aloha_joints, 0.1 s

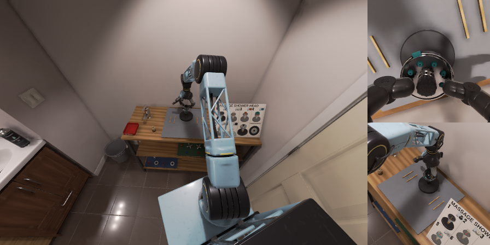R joints 18 52 8 75 -8 53 -49, 849 -188 153, 0 0 -100, 75 66 0, 37, tips 0 -31 157, 30 123 158, 0 29 160, -30 124 157. Torso joints 577. Camera 14 173 908, 63 -25 -73, -37 -93 0
[0.321, 0.906, 0.147, 1.317, -0.143, 0.931, -0.861, 0.25, 0.000, -0.031, 0.157, 0.030, 0.123, 0.158, 0.000, 0.029, 0.160, -0.030, 0.124, 0.157, 0.577]

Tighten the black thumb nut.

[0.376, 0.914, 0.242, 1.318, -0.237, 0.940, -1.212, 0.23, 0.000, -0.031, 0.157, 0.030, 0.124, 0.157, 0.000, 0.029, 0.160, -0.030, 0.125, 0.157, 0.577]
